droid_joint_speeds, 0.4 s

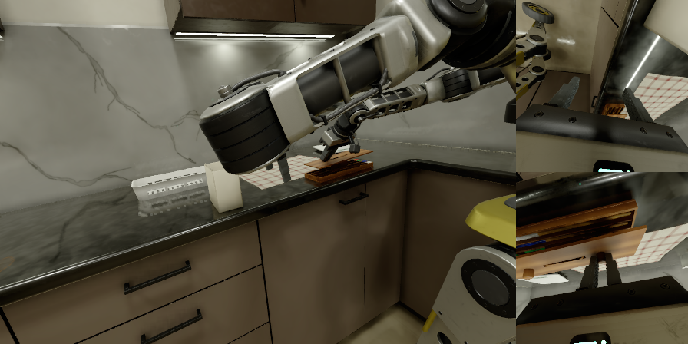R joints 73 -5 -94 73 -144 69 74, 529 136 926, 62 16 -77, -27 96 -2, 14. L joints -26 67 27 120 81 -82 121, 344 376 959, 23 -25 -94, 95 24 17, 79. Torso joints 463. Camera -257 542 1139, 95 -18 -27, -21 -97 -11

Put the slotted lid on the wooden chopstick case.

[-0.14, 0.03, -0.05, -0.07, -0.13, -0.19, 0.08, 1.00, 0.00, 0.00, 0.00, 0.00, 0.00, 0.00, 0.00, 0.28, 0.000]
